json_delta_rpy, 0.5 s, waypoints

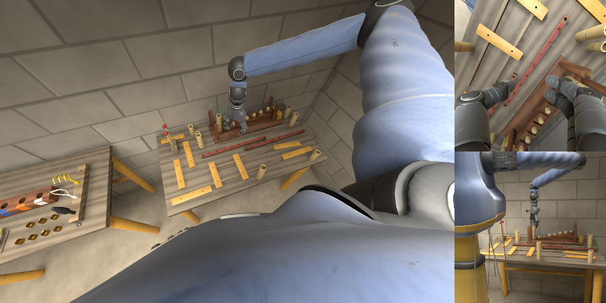R 668 -230 222, 2 -1 -100, 83 56 1, 57, tips 0 -41 176, 15 39 178, -15 39 178. Base. Head -16 58. Camera 124 -26 918, 50 -14 -85, -28 -96 0

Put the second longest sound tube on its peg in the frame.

{"arm": {"position": {"x": -180.0, "y": -71.4, "z": -13.5}, "rotation": {"roll": 0.3, "pitch": 1.1, "yaw": 0.0}, "thumb": {"thumb_x": 0.0, "thumb_y": -0.3, "thumb_z": 0.0}, "index": {"index_x": 0.0, "index_y": 0.2, "index_z": 0.0}, "middle": {"middle_x": 0.0, "middle_y": 0.2, "middle_z": 0.0}}, "base": {"forward": 0.0, "left": -0.1, "turn_left": 0.0}}
